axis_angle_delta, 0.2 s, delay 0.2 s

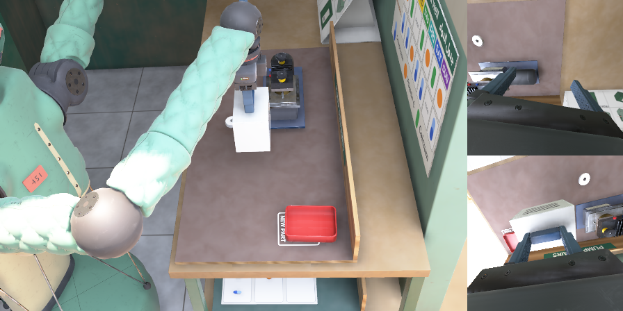R 657 200 255, 1 0 -100, -26 96 0, 55. L 534 619 238, 0 0 -100, 0 100 0, 110. Camera 1005 -724 1125, -27 62 -73, 95 31 -9

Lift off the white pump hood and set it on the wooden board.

right position: -0.6 -7.0 -7.3; rotation: -0.67 0.73 0.09 0.3; gripper: 4.5
left position: 0.0 0.0 0.0; rotation: 0.96 -0.28 -0.05 0.1
